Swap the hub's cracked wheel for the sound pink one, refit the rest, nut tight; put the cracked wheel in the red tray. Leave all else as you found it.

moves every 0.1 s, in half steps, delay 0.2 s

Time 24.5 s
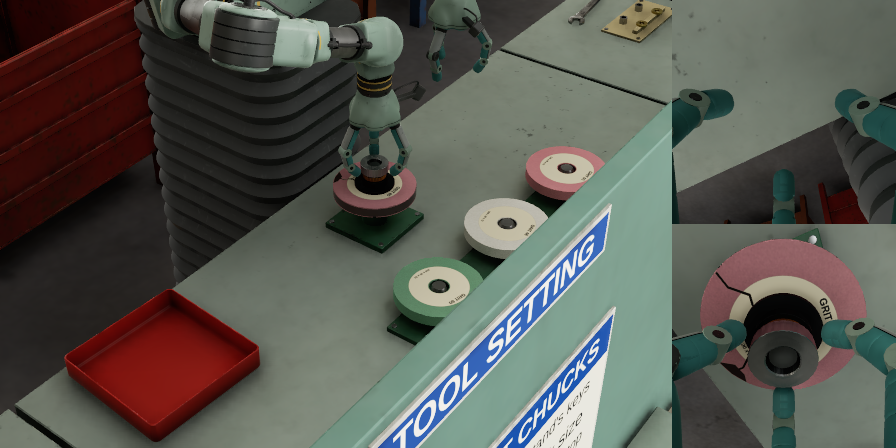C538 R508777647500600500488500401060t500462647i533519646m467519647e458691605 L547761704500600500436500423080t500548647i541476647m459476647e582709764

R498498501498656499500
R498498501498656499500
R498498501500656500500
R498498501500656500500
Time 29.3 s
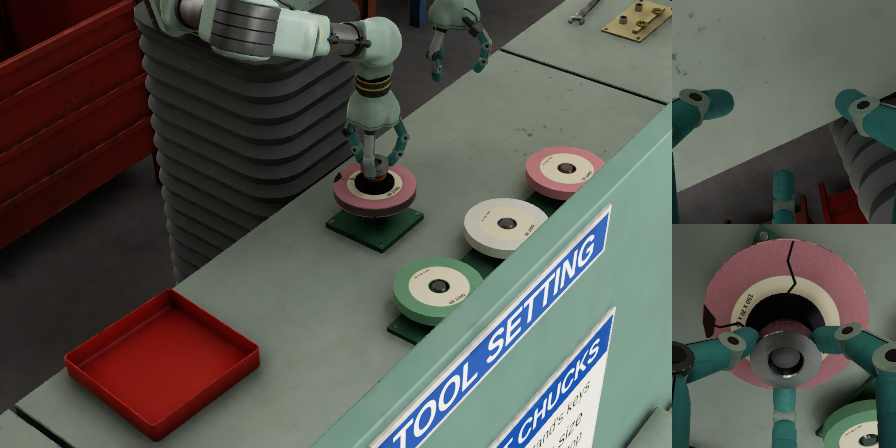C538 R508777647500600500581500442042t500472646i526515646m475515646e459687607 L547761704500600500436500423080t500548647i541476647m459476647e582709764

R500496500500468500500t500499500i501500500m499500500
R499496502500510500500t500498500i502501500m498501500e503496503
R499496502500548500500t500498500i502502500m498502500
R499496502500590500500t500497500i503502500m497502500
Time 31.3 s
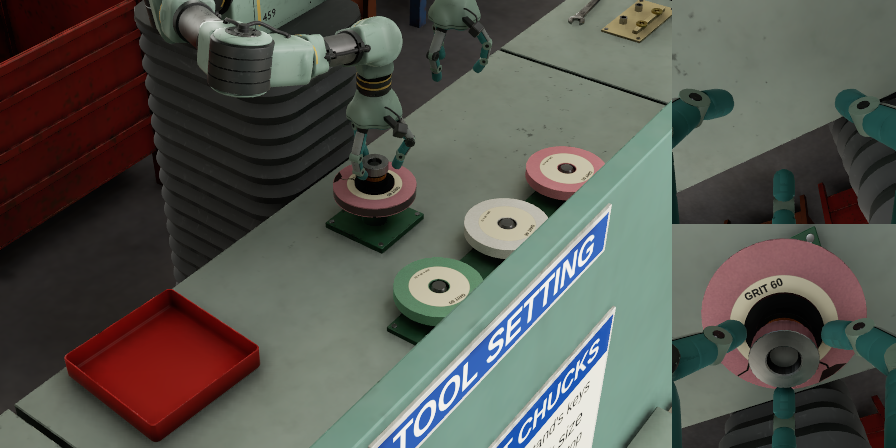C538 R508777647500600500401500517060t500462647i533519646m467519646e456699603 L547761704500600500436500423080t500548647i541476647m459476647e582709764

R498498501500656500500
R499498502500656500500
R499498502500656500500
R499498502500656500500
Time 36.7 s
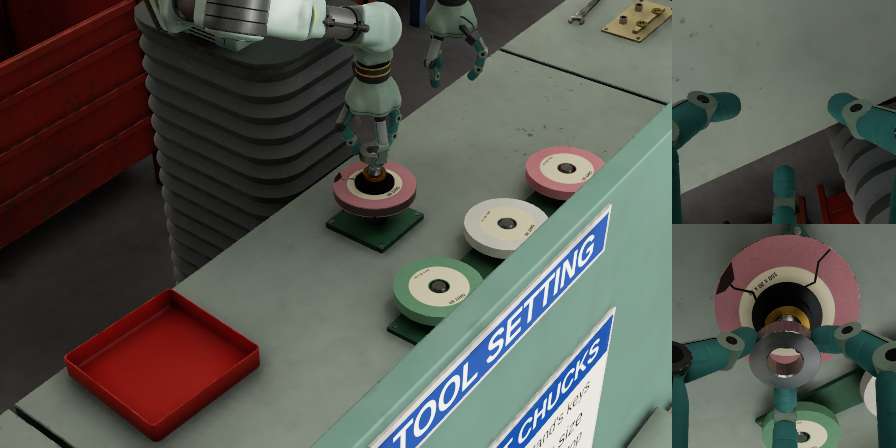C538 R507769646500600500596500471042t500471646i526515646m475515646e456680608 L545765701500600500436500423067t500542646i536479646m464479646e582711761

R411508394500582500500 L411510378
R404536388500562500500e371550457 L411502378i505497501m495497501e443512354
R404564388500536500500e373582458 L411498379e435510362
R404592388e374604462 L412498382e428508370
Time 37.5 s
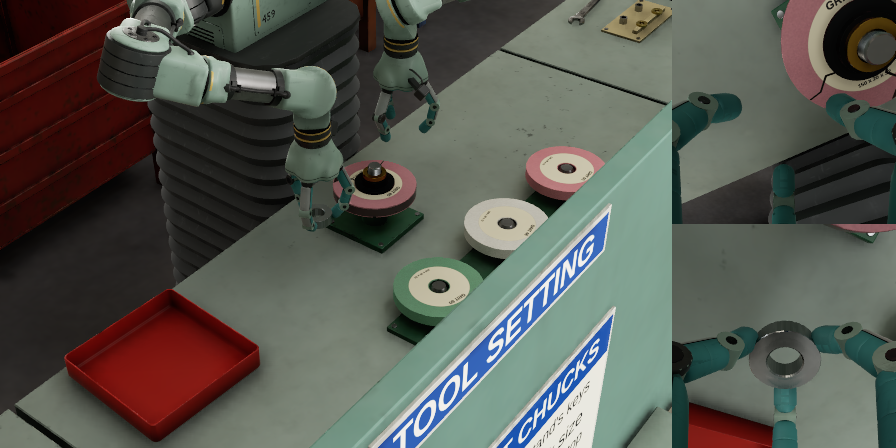C538 R480783613500600501566500425042t500471646i526515646m475515646e419695597 L519769663500600501436501423067t500542647i536479647m464479647e567715718

R454600451e475570499 L452496436
R476578476 L473498465
R490556493t500530486i464479476m534476476 L488498486
R498532499
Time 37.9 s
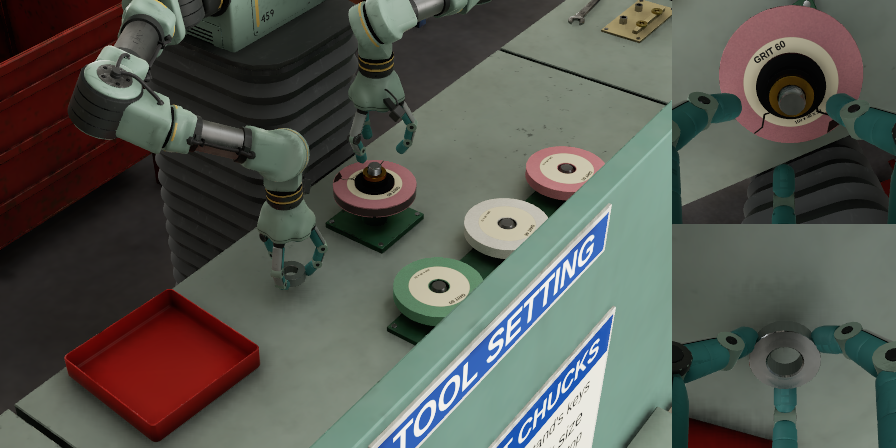C538 R470801600500600501566500425042t500471646i526515646m475515646e407709596 L508769648500600501436501423067t500542647i536479647m464479647e554714703

hold
R499504502
hold
hold
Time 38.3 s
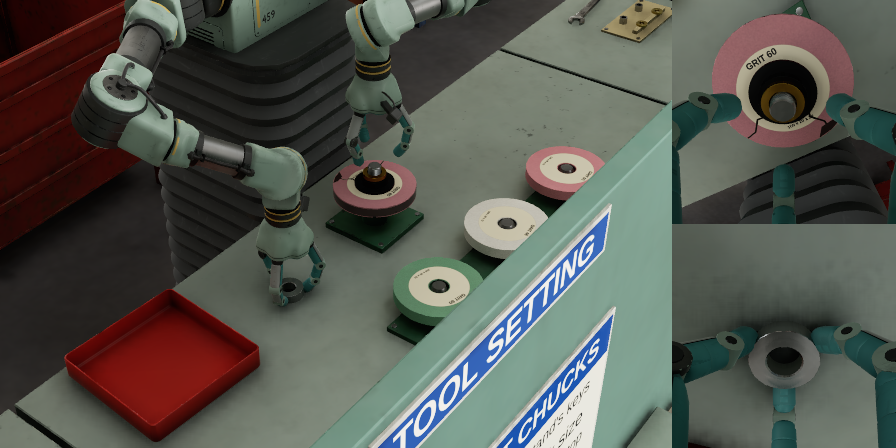C538 R469807599500600500566500425042t500471646i525515646m475515646e408713596 L508769647500600500436500423067t500542647i536479647m464479647e552714701

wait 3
L500498506
L502498507
hold
hold
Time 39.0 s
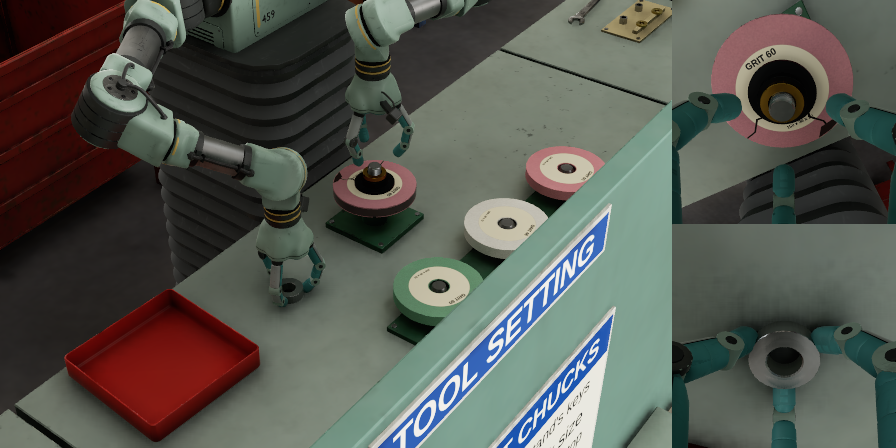C538 R469807599500600500566500425042t500471646i525515646m475515646e408713596 L508769647500600500436500423067t500542647i536479647m464479647e552714701

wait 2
Rt500516494i480488491m519487491 L499502504
R499498504500498500500t500499500i499500500m501500500 L499510502
R499494504t500498500i501501500m499501500 L499528502
R499486504500500500500t500498500i502501500m498501500 L501544502
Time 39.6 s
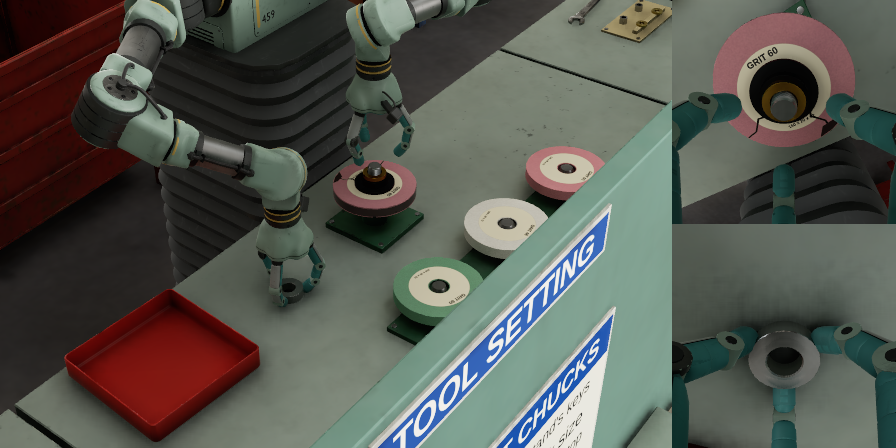C538 R469807599500600500566500425043t500471646i525515646m475515646e408713596 L508769647500600500436500423067t500542647i536479647m464479647e553714702

R499456502t500497500i502501500m497501500 L501556502
R501420502t500492500i506504500m493504500 L501556502t500496500i496502500m504502500
R501384502t500492500i508504500m492504500 L499548504t500495500i496503500m504503500
R501364504i506503500 L499536504t500495500i496503500m504503500
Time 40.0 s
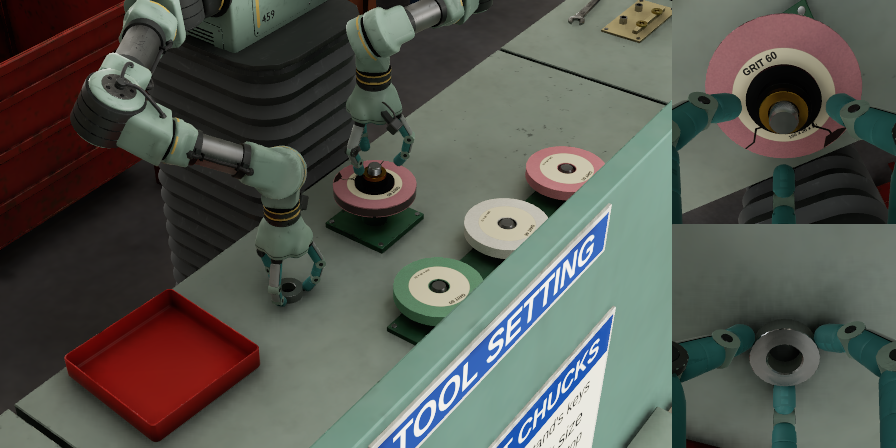C538 R469806599500600500566500425049t500468646i528517646m472516646e407713596 L508775647500600500436500423067t500542647i536479647m464479647e552718702

R499356504t500497500m497502500 L499522504t500495500i496503500m505503500
R499360504 Lt500495500i495503500m505503500
R499390504 Lt500495500m505502500
R499426504 Lt500495500i495502500m505503500
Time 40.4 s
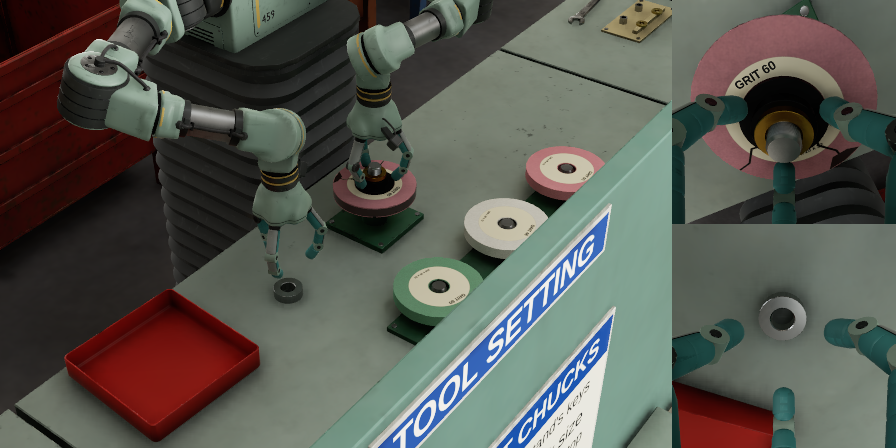C538 R469787599501600500566500425064t500460646i535520646m465520646e402705597 L508782647500600500436500423057t500536647i532482647m468482647e552723702

R499460504 Lt500495500i495502500m505503500
Lt500499500i495503500m501500500
Lt500493498i492505497m508505497
Lt500481492i477513489m524514488
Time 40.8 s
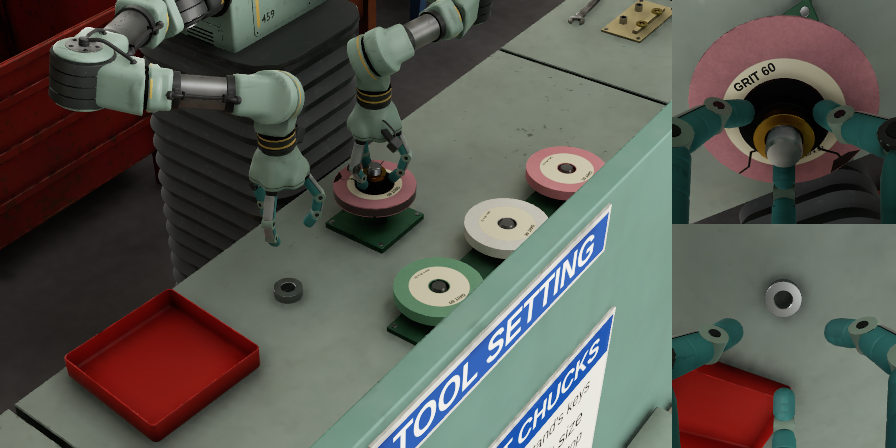C538 R469772599501600500566500425065t500459646i535520646m465520646e400699599 L508783647500600500436500423047t500531647i528484647m472484647e552724702

R501498502 Lt500470485i465520477m536521477
Lt500468483i463522474m538522474
Rt500496501i504502501m496502501 Li463521475
Rt500478502i519511502m481511502 Li464521476
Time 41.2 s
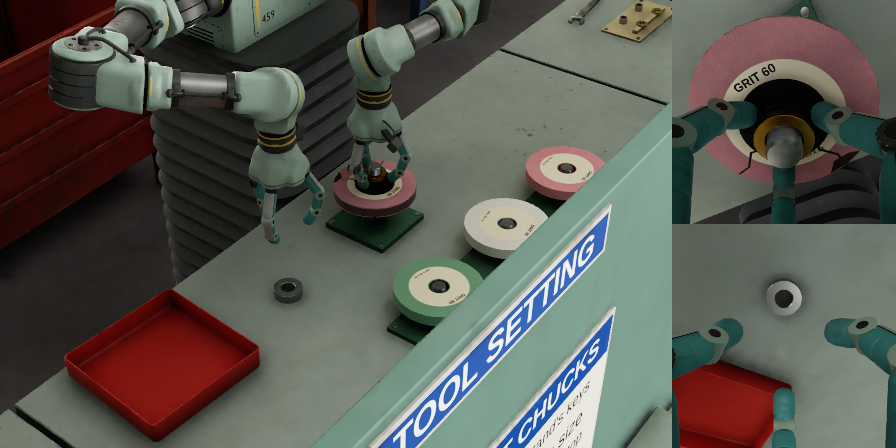C538 R469772599500600500566500425065t500459646i535520646m465520646e400699599 L508783647500600500436500423044t500530646i526485646m474485646e552724702

Rt500454495i540523496m460523496 Lt500470485
Rt500442484i549528487m449529486
Rt500453480i544526480m456525480
hold
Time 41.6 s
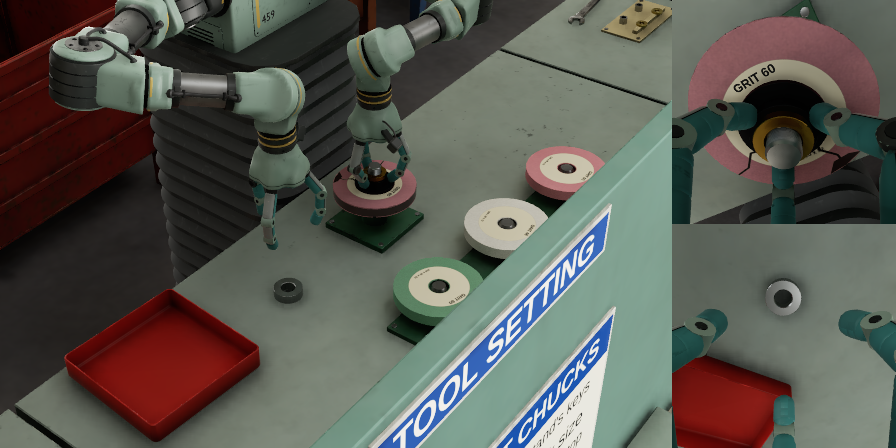C538 R469772599500600500566500425104t500439648i551530649m449530649e400699599 L508783647500600500436500423043t500529646i525485646m474484646e552724702

Rt500489492m488507490
hold
Rt500496495
Rt500515511i486491511m515491511 L499492504
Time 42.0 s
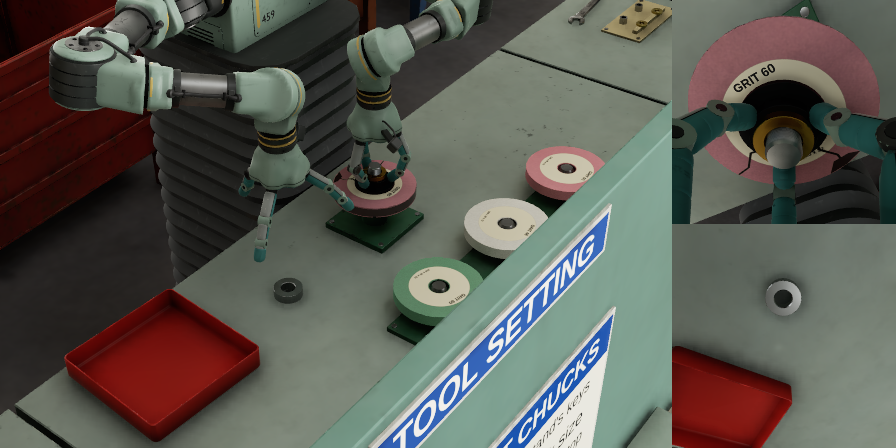C538 R469772599500600500566500425142t500398634i594555630m406554630e400699599 L508783647500600500436500423043t500529646i525484646m474485646e552724702

Rt500516512 L499484504
Ri487492510 L499466504
L499436504
L501414504
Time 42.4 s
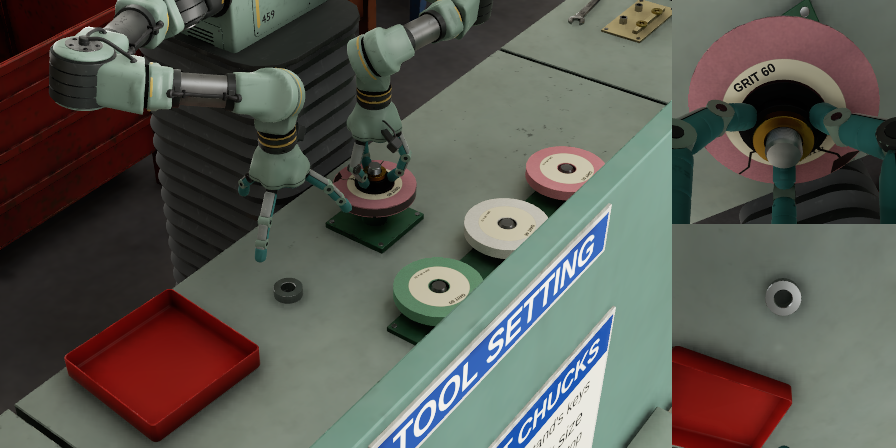C538 R469772599500600500566500425142t500403637i586550636m414549637e400699599 L508783647500600500436500423043t500529646i525484646m474485646e552723702

L502404507e502442499
R500492506 L509416517i465523475m538521474
R507482512 L524442538
R519474527 L544468563
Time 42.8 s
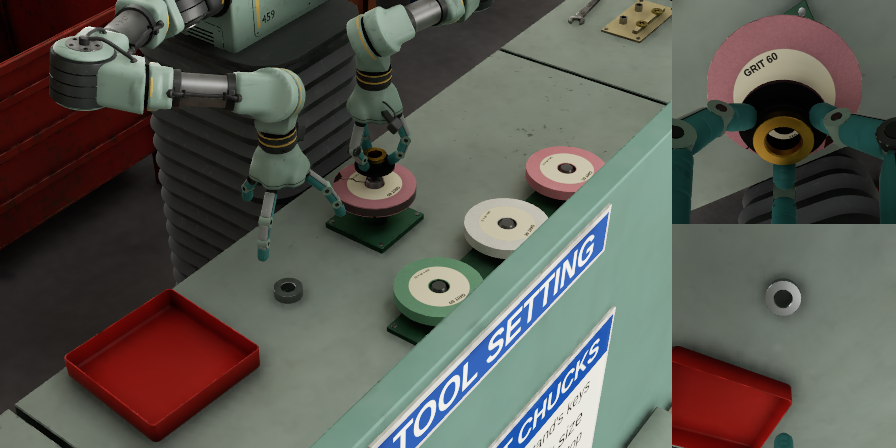C538 R469772599500600500566500425142t500408640i581546640m420546640e400699599 L508772647500600500436500423043t500529646i525484646m474485646e553716702

R541472552 L562486585
R562476579e578470492 L574496601
R578484601 L579504611
R587492614 L581518614
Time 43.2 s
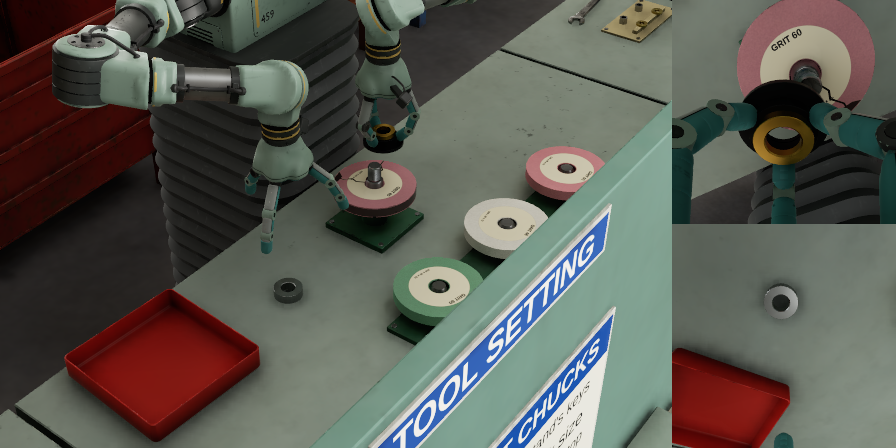C538 R471769602500600500566500425142t500408640i581546640m420546640e402697598 L514765654500600500436500423043t500529646i525485646m474485646e559712708

R590496617 L581544614e567536618
R592498619 L579570611e561554625
R592498619 L579590611e551570630
R590498619 L579602611e543566636
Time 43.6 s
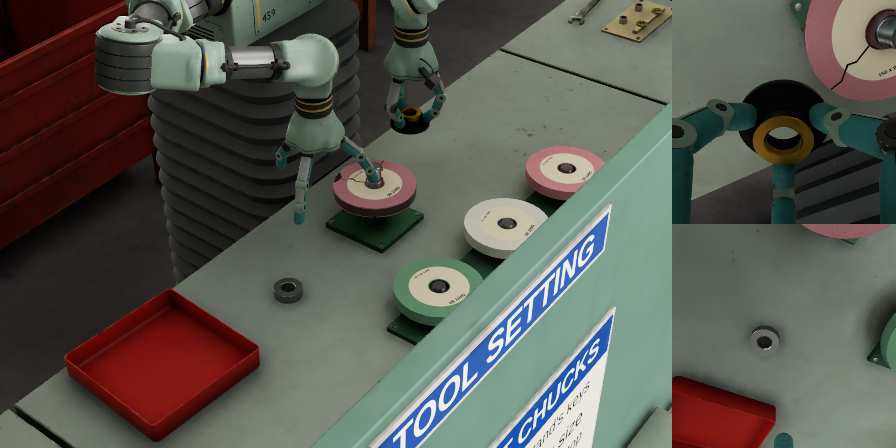C538 R485767618500600500566500425142t500408640i581546640m420546640e420693597 L527768672500600500436500423043t500529646i525485646m474485646e572714726

R587498614 L576610608e531566634
R578498601 L568610600
R559502576 L550604576
R535516550 L533592551
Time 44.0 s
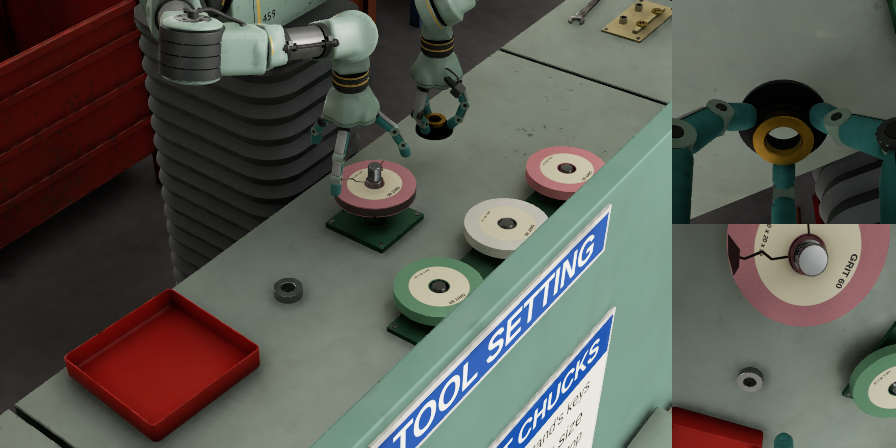C538 R500768637500600500566500425142t500408640i581546640m420546640e442692600 L540784689500600500436500423043t500529646i525485646m474485646e579725747

R513544525 L513576525
R504570507 L503554509
R498590501 L498534501
R498594499 L498516499
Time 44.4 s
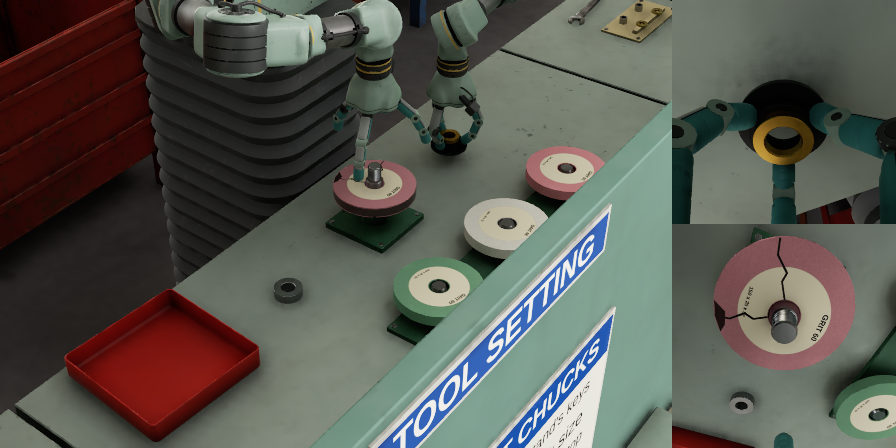C538 R508770647500600500566500425142t500408640i581546640m420546640e455693604 L547800699500600500436500423043t500529646i525485646m474485646e580733760

R498580501
R498560501t500504503i494497504m504498503
R498534501
R496518501t500504503
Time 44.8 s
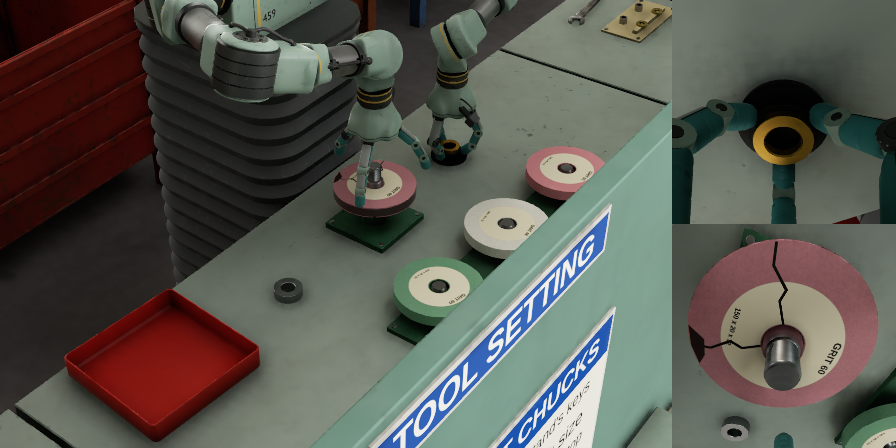C538 R508785647500600500566500425142t500408640i581546640m420546640e458703603 L547805699500600500436500423043t500529646i525485646m474485646e579736761

Rt500504502i495497503m504498503 Li465524475
Rt500504502i495497503m504498503
Rm504498503
Rt500503502i496498502m505497503
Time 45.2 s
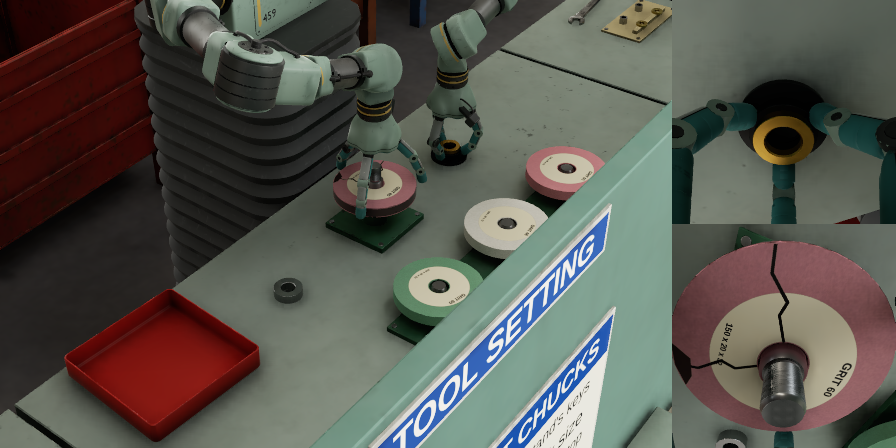C538 R508789647500600500566500425142t500412644i575543644m423544643e459706603 L547805699500600500436500423043t500529646i525485646m474485646e579736761

Rt500503502i496498501m505497502
Rt500503501m505497501
Rt500504501i500499500m501500500
Ri495497502m506497503
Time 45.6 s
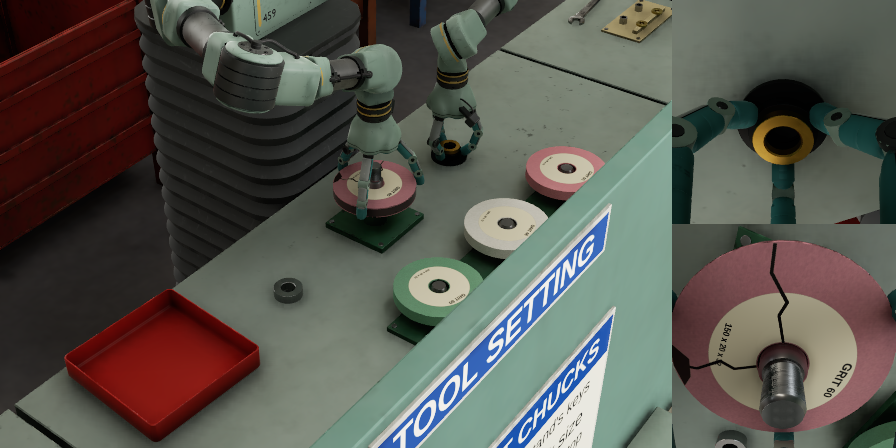C538 R508789647500600500566500425142t500416646i571541646m428542646e459706603 L547805699500600500436500423042t500529646i526486646m475484646e579736761

Rt500518505i475486506m525486507 Li463521475m537522475
Rt500531506i455475504m545474505
Rt500538505i447470501m553470502 L496496499
hold
hold
